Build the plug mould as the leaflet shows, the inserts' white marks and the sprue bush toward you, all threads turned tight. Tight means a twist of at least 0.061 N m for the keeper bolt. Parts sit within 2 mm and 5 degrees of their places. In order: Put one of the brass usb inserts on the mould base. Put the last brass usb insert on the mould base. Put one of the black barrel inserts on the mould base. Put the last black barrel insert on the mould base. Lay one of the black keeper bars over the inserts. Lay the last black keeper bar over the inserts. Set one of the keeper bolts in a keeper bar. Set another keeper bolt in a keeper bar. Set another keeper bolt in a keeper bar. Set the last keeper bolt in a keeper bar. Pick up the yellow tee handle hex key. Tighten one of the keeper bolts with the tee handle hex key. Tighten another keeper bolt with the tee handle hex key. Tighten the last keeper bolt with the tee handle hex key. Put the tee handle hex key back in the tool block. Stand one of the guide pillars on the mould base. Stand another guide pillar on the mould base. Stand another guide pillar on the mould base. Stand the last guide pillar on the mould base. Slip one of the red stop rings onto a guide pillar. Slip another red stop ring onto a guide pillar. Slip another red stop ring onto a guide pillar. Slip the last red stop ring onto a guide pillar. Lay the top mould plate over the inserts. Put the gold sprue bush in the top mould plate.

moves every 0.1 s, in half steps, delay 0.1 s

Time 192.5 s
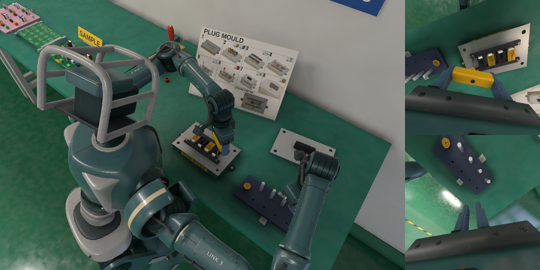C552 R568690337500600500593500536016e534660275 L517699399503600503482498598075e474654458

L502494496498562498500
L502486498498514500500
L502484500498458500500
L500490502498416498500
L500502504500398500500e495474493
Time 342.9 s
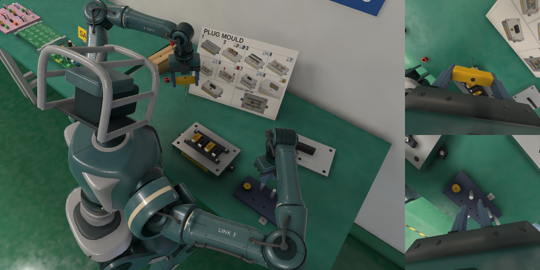C552 R555708370500600499593500536024e545655296 L482686466500600500600500505075e407632483

R498520502 L456498606502534500500
L458500604502536500500
L458500604502536500500
L455498608502536500500
L458498606504536500500e474524503
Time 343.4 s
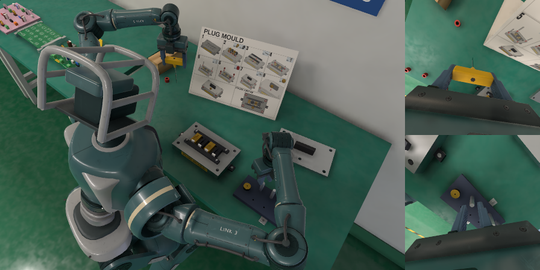C552 R555712370500600500593500536024e546655296 L469686495500600499596499472075e395646489

L458498606504536500500e482516502
L457498608502532500500e490514503
L455500610502530500500e498512504
R500502500 L457500608502528500500e506506503
L458498604502526500500
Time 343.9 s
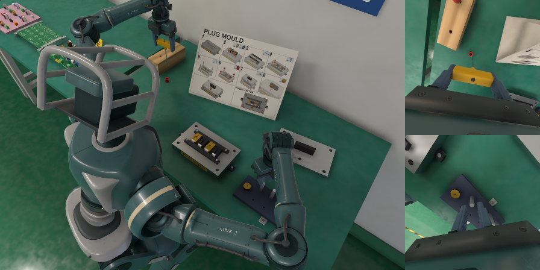C552 R555712370500600500593500536024e546655296 L456686524501600499583499444075e392649490

L463500591502520502500
L471506574504516502500
L486516545
L496522520
L499516506
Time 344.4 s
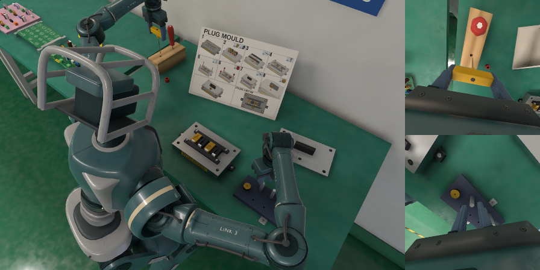C552 R555712370500600500593500536024e546655296 L447689543500600499575499433075e396650491

hold
hold
L502498500
hold
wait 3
L500502500498500500500
